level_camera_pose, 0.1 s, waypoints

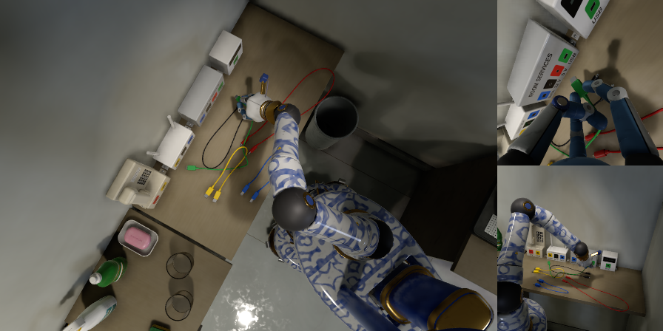R -28 1276 354, -51 76 39, 70 64 -33, 20, tips 0 28 102, 13 6 147, -12 -2 145. Base. Camera 1360, -1 99 11, 100 1 0
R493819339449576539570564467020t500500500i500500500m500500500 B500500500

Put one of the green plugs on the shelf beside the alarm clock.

R498822356448576538568564465005i482494491m519501492 B501499500
